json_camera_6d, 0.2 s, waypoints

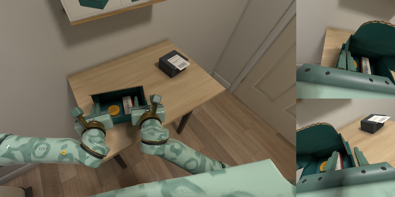R -17 4 567, -16 -52 84, 99 -9 13, 50. L -201 34 556, -25 -51 83, 96 -27 13, 2. Base. Head -10 55. Camera 596, 0 -57 -82
{"right": {"position": [-0.017, 0.004, 0.567], "rotation": [-0.007, -0.847, -0.532, 0.987, -0.092, 0.133], "gripper": 0.050}, "left": {"position": [-0.201, 0.034, 0.556], "rotation": [-0.157, -0.820, -0.550, 0.956, -0.267, 0.126], "gripper": 0.002}, "base": [0.000, 0.000, 0.000], "head": [-0.182, 0.966]}

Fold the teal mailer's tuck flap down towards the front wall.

{"right": {"position": [-0.007, 0.010, 0.557], "rotation": [-0.021, -0.847, -0.531, 0.987, -0.103, 0.125], "gripper": 0.050}, "left": {"position": [-0.201, 0.034, 0.556], "rotation": [-0.158, -0.819, -0.551, 0.955, -0.268, 0.124], "gripper": 0.000}, "base": [0.000, 0.000, 0.000], "head": [-0.184, 0.965]}
